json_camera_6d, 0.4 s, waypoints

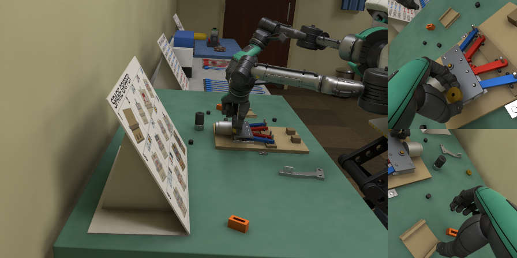R 182 -173 1418, -5 93 36, -86 14 -48, 67, tips 15 6 125, 21 88 126, 4 88 126, -12 88 122, -28 90 109. L 133 -3 1160, -6 94 34, 0 34 -94, 21, tips 15 -28 124, 24 -63 125, 6 -65 125, -10 -43 56, -22 -42 51. Base. Camera 446, 5 -94 -35
{"right": {"position": [0.182, -0.173, 1.418], "rotation": [0.500, 0.335, -0.799, -0.865, 0.138, -0.483], "gripper": 0.067, "thumb": [0.015, 0.006, 0.125], "index": [0.021, 0.088, 0.126], "middle": [0.004, 0.088, 0.126], "ring": [-0.012, 0.088, 0.122], "little": [-0.028, 0.090, 0.109]}, "left": {"position": [0.133, -0.003, 1.160], "rotation": [0.998, 0.059, 0.017, -0.004, 0.337, -0.941], "gripper": 0.021, "thumb": [0.015, -0.028, 0.124], "index": [0.024, -0.063, 0.125], "middle": [0.006, -0.065, 0.125], "ring": [-0.010, -0.043, 0.056], "little": [-0.022, -0.042, 0.051]}, "base": [0.000, 0.000, 0.000]}

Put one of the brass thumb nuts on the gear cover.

{"right": {"position": [0.181, -0.172, 1.418], "rotation": [0.500, 0.334, -0.799, -0.865, 0.139, -0.483], "gripper": 0.066, "thumb": [0.015, 0.006, 0.124], "index": [0.021, 0.087, 0.126], "middle": [0.004, 0.087, 0.126], "ring": [-0.012, 0.088, 0.122], "little": [-0.027, 0.090, 0.109]}, "left": {"position": [0.133, -0.001, 1.161], "rotation": [0.938, 0.162, -0.307, -0.344, 0.308, -0.887], "gripper": 0.006, "thumb": [0.016, -0.047, 0.118], "index": [0.023, -0.053, 0.123], "middle": [0.006, -0.056, 0.122], "ring": [-0.011, -0.042, 0.056], "little": [-0.021, -0.041, 0.052]}, "base": [0.000, 0.000, 0.000]}
